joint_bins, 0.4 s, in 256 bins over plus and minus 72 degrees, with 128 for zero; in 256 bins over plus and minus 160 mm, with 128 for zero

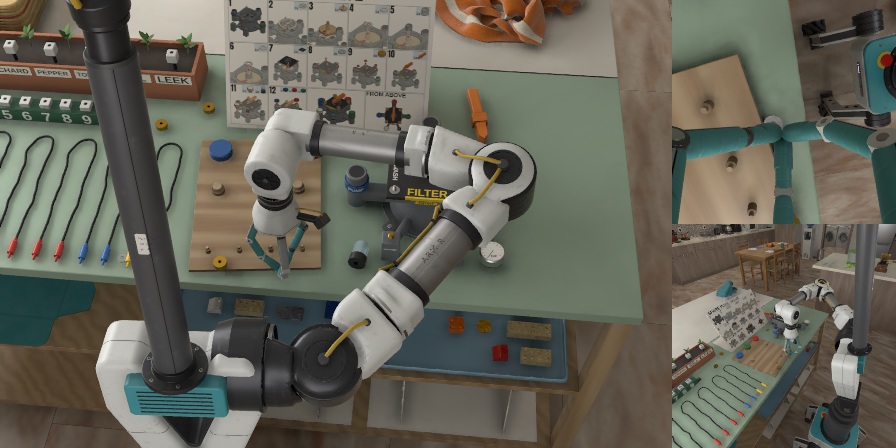R joints 120 47 -99 126 -76 85 121, 397 -101 39, -4 3 -100, -72 69 5, 0, tips 0 -9 197, 6 2 196, -5 2 196. Torso joints 182. Base. Camera -460 -269 1411, 57 4 -82, 4 -100 -2

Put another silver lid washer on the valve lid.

128 128 126 130 124 126 143 30 128 128 128 128 128 128 128 128 128 128 128 128 128
